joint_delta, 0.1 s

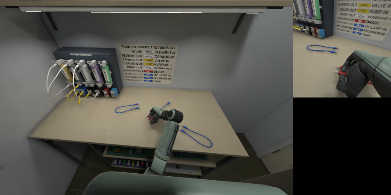R joints 112 21 105 40 -98 -5, 40 -548 27, 47 7 -88, 14 -99 0, 1, tips 22 41 128, 25 68 131, 8 55 75, -13 52 67. Torso joints 504. Base. Head -86 43. Camera 36 -83 690, 5 -73 -68, -100 -7 0

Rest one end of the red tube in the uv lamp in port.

R531519498507482504499t501505498i501495497m500500500r500500500 B500500500
